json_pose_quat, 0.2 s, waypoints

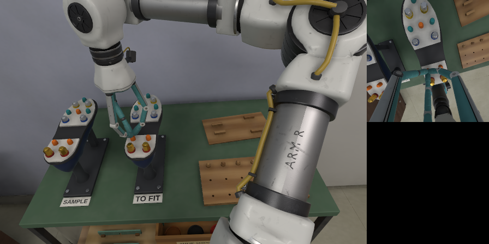R 502 -24 190, 0 0 -100, -74 -68 0, 0, tips 0 -6 199, 5 3 200, -4 3 200. Base. Camera 87 -177 590, 74 3 -67, -2 -100 -6
{"arm": {"position": [0.502, -0.024, 0.190], "rotation": [0.002, -0.915, 0.403, 0.000], "gripper": 0.000, "thumb": [0.000, -0.006, 0.199], "index": [0.005, 0.003, 0.200], "middle": [-0.004, 0.003, 0.200]}, "base": [0.000, 0.000, 0.000]}

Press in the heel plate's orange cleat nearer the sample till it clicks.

{"arm": {"position": [0.502, -0.024, 0.182], "thumb": [0.000, -0.003, 0.198], "index": [-0.003, -0.001, 0.197], "middle": [0.001, -0.001, 0.198]}}
